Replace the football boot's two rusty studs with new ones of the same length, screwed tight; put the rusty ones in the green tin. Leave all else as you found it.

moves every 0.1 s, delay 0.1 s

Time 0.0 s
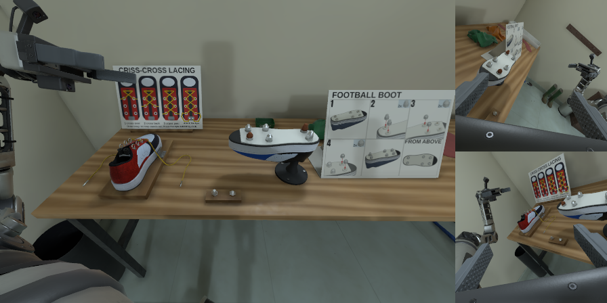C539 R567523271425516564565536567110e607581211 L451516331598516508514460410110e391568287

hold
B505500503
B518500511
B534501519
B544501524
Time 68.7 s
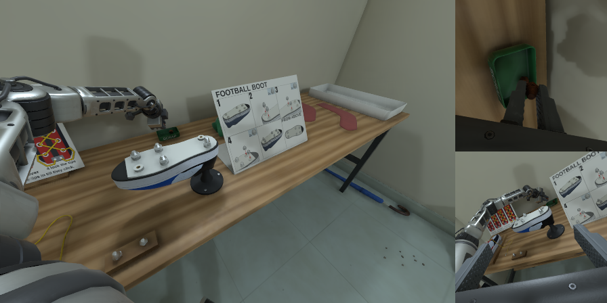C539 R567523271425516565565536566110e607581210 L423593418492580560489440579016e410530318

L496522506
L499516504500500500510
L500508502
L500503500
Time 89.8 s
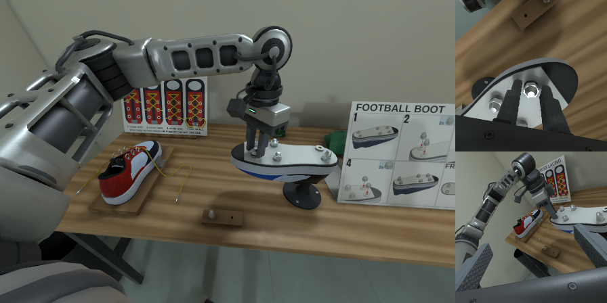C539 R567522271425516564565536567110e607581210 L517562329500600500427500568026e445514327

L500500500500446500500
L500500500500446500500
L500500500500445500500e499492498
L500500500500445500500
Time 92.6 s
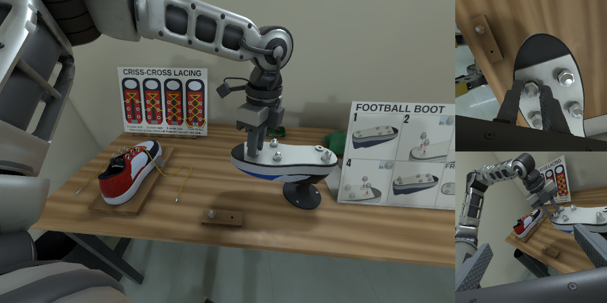C539 R567522271425516564565536567110e607581210 L517562329500600500560500580020e447492317

hold
hold
L500500500500512500500
L500500500500534500500
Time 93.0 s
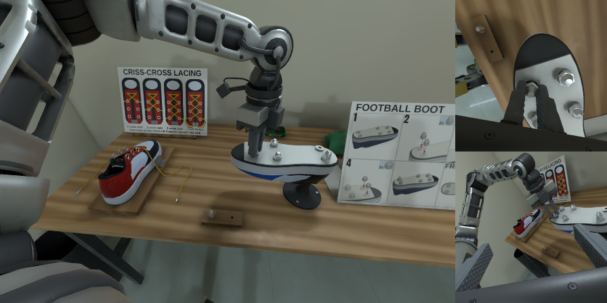C539 R567522271425516564565536567110e607581210 L517562329500600500565500576016e447492318

L500500500500549500500e498508505
L500500500500553500500
L500500500500554500500
L500500500500555500500
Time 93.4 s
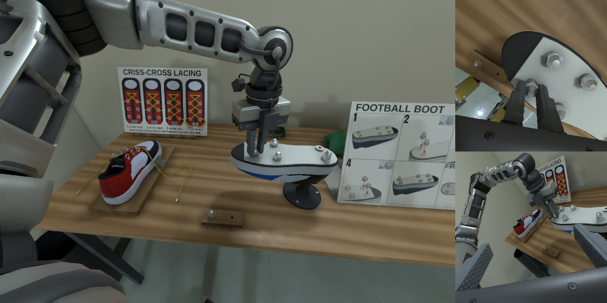C539 R567522271425516564565536567110e607581210 L517562329500600500599500510016e446497320

L500500500500555500500
L500500500500554500500
L500500500500554500500e498508504
L500500500500554500500
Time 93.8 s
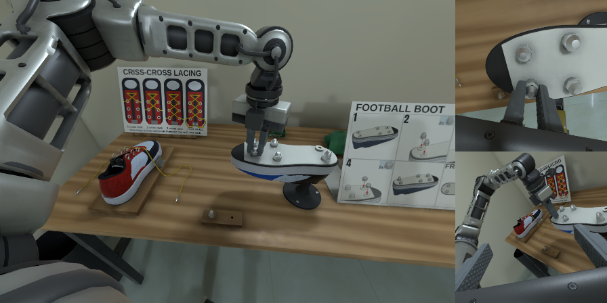C539 R567523271425516564565536567110e607581210 L517562329500600500576500435016e445502323

L500500500500554500500
L500500500500554500500
L500500500500555500500
L500500500500555500500e499506502
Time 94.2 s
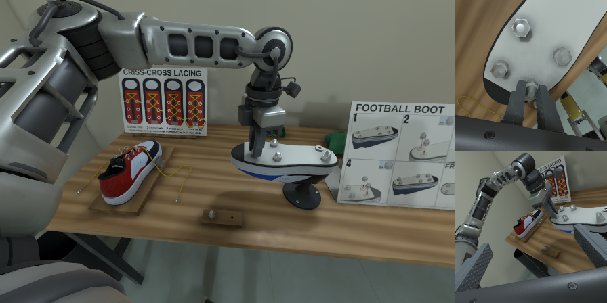C539 R567523271425516564565536567110e607581210 L517563329500600500506500400016e445506325

L500500500500554500500
L500500500500554500500
L500500500500554500500
L500500500500554500500
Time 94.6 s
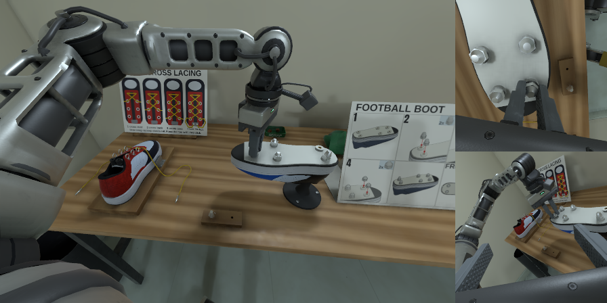C539 R567522271425516564565536567110e607581210 L517562329500600500440500420016e444508325

L500500500500555500500e500506502
L500500500500555500500
L500500500500554500500
L500500500500554500500
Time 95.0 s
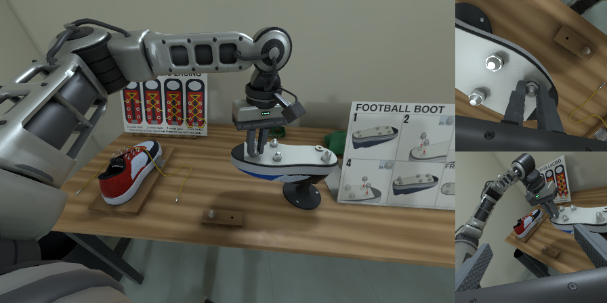C539 R567523271425516565565536567110e607581210 L517563329500600500400500498016e445513327

L500500500500555500500e499504501
L500500500500555500500
L500500500500554500500
L500500500500554500500
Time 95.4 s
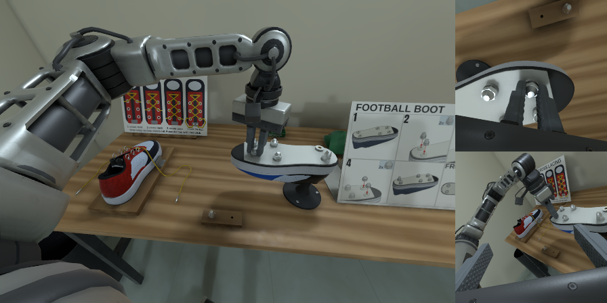C539 R567523271425516564565536567110e607581210 L517563329500600500429500571016e445515327

L500500500500542500500
L500500500500521500500
hold
hold
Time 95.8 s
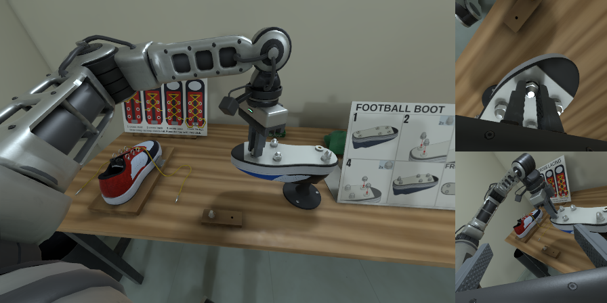C539 R567522271425516564565536567110e607581210 L517563329500600500461500592016e445517328

L500500500500500500510
hold
hold
hold
L500500500500496500500
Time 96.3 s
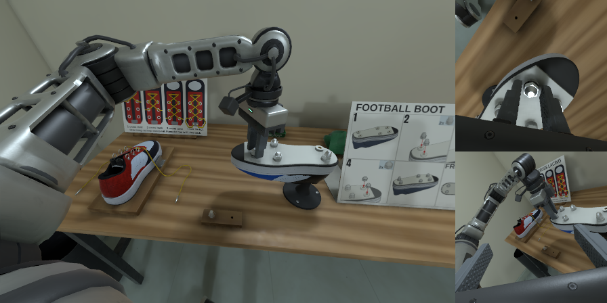C539 R567522271425516564565536567110e607581210 L517563329500600500461500592026e445517328

L500500500500477500500
L500500500500456500500e499492498
L500500500500446500500
L500500500500444500500
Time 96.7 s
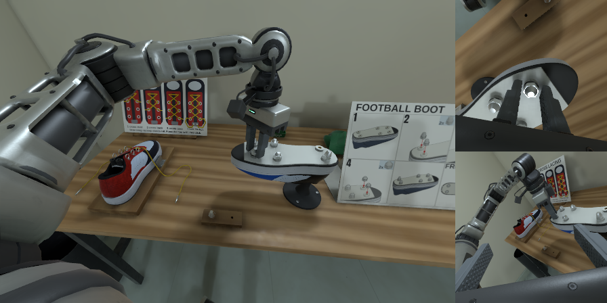C539 R567522271425516564565536567110e607581210 L517563329500600500433500574026e445515327

L500500500500443500500
L500500500500443500500e499492498
L500500500500443500500
L500500500500444500500
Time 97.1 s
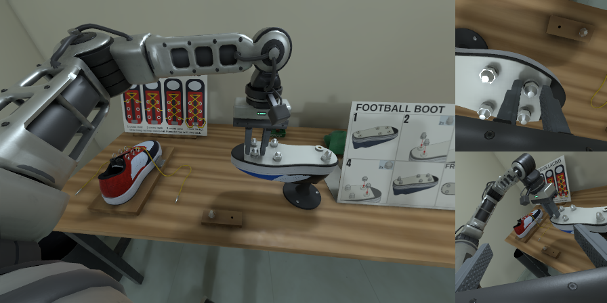C539 R567523271425516564565536567110e607581210 L517563329500600500400500500026e445513327

L500500500500444500500e499492497
L500499500500443500500
L500499500500443499500
L500500500500444499500
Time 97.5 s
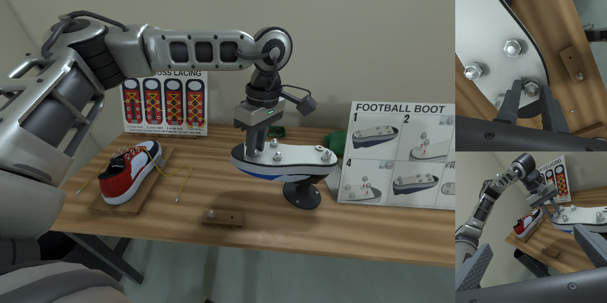C539 R567522271425516564565536567110e607581210 L517562329500600500441500419026e444508325

L500501500500444500500e500491497
L500500500500443500500
L500499500500443500500
L500500500500444500500e501488495
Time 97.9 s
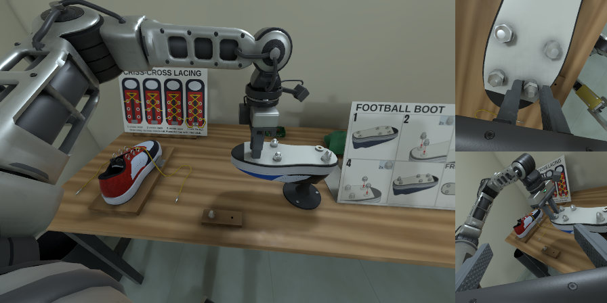C539 R567523271425516564565536567110e607581210 L517563329500600500521500402026e444505324

L500500500500444500500
L500500500500443500500
L500500500500443500500
L500500500500447500500
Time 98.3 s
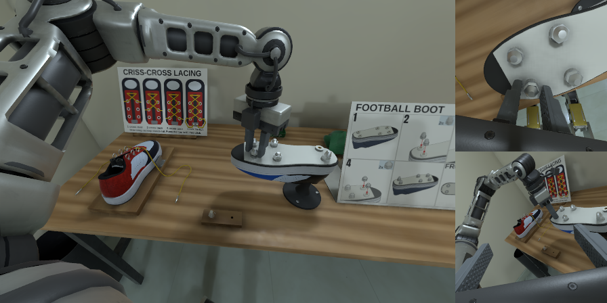C539 R567523271425516564565536567110e607581210 L517563329500600500587500450026e445500322

L500500500500467500500
L500500500500488500500
hold
L500500500500500500474
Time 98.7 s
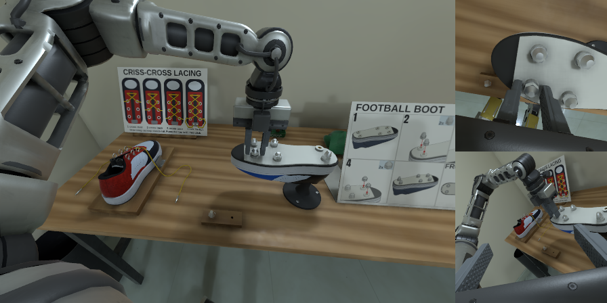C539 R567523271425516564565536567110e607581210 L517563329500600500599500488026e445499322

hold
hold
hold
L500500500500504500500
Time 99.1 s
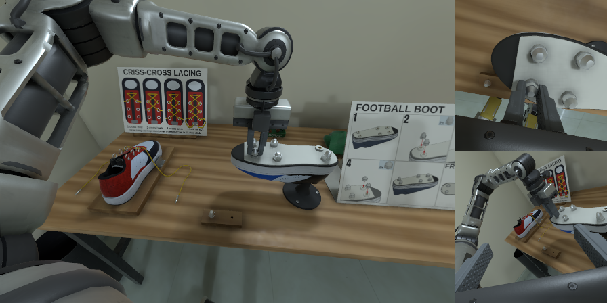C539 R567523271425516564565536567110e607581210 L517563329500600500599500488016e445499322

L500500500500523500500e499502501
L500500500500544500500
L500500500500555500500
L500500500500557500500
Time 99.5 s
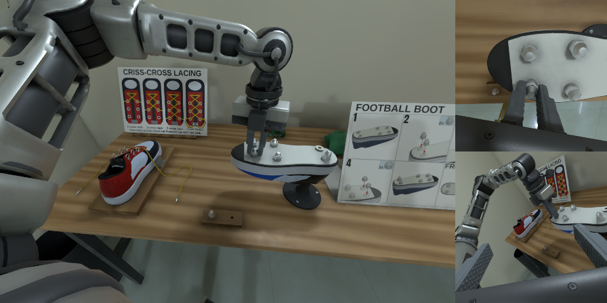C539 R567523271425516565565536567110e607581210 L517563329500600500585500447016e445502323

L500500500500556500500e499507503
L500500500500556500500
L500500500500557500500
L500500500500557500500
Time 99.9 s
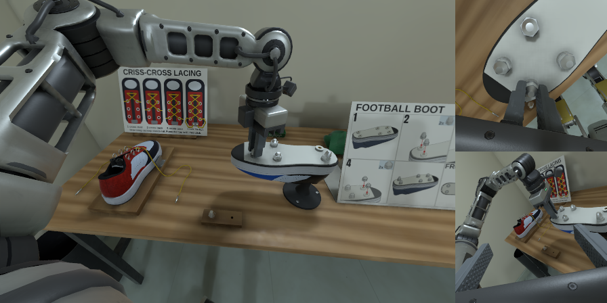C539 R567523271425516564565536567110e607581210 L517563329500600500517500402016e444506325

L500500500500556500500
L500500500500556500500e500506502
L500500500500557500500
L500500500500557500500
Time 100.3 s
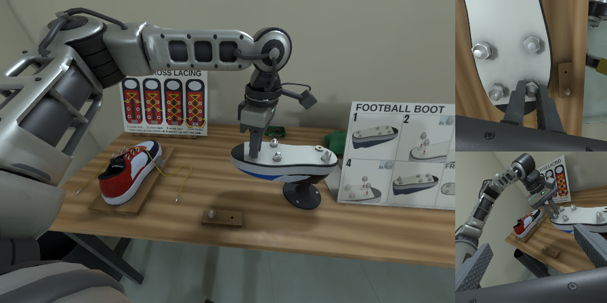C539 R567523271425516564565536567110e607581210 L517563329500600500447500415016e444509325

L500500500500556500500
L500500500500556500500
L500500500500557500500e501506502
L500500500500557500500
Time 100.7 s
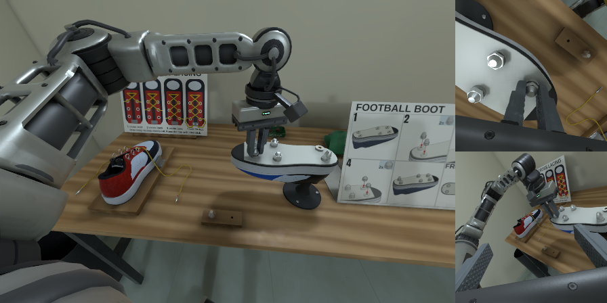C539 R567522271425516564565536567110e607581210 L517563329500600500400500493016e444513327

L500500500500557500500
L500500500500557500500
L500500500500556500500e500504501
L500500500500552500500
